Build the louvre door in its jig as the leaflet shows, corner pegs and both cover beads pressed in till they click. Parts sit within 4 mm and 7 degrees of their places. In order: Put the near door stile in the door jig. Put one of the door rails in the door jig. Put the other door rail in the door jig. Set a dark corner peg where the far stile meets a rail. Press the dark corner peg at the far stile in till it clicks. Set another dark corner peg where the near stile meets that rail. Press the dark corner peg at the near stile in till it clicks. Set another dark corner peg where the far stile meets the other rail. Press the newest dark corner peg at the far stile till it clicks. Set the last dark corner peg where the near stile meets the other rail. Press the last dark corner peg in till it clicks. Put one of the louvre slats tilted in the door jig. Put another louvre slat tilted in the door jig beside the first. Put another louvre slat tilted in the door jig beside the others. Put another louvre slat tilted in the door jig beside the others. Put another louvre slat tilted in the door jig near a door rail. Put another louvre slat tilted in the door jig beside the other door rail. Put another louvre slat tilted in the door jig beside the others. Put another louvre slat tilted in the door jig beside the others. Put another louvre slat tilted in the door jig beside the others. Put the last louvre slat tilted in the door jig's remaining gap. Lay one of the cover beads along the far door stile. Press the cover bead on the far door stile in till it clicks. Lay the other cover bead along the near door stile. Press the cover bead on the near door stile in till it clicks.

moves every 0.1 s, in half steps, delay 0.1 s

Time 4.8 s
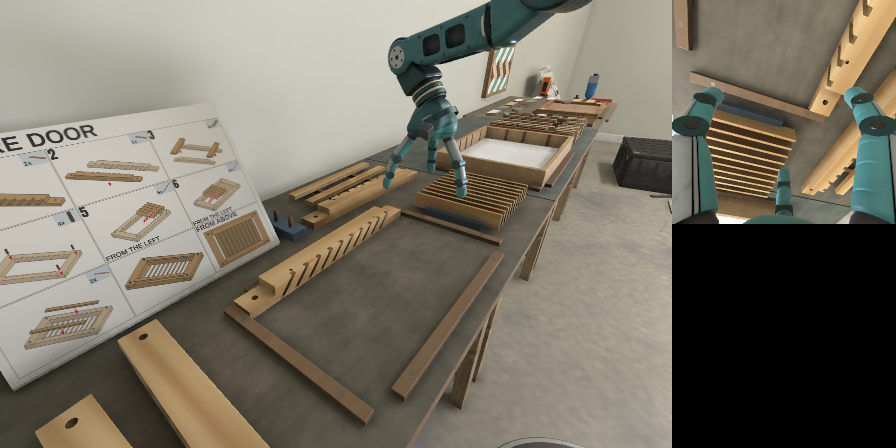C529 R548561417500600500437500578148t500416653i573542653m427542653e574479383

hold
B505500505
B517500518
B534501535
R492504504 B548502549
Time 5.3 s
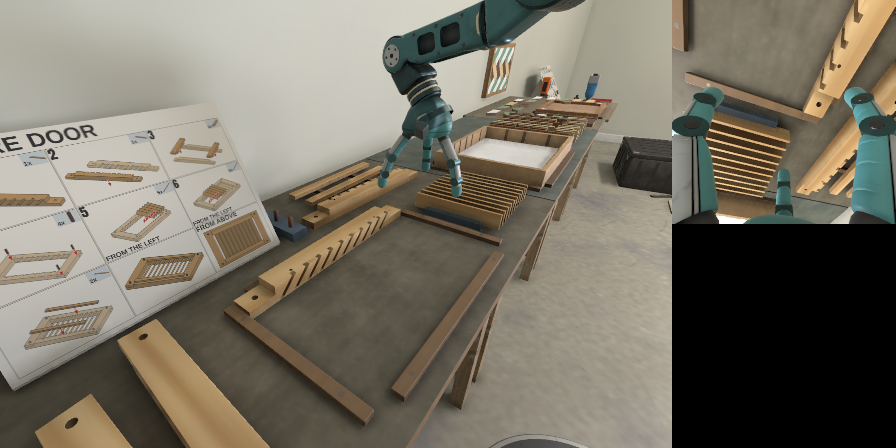C529 R540560417499600500434499575148t500416653i573542653m427542653e567479385

R488508506 B555503556
B556503557
B551502551
B539501539
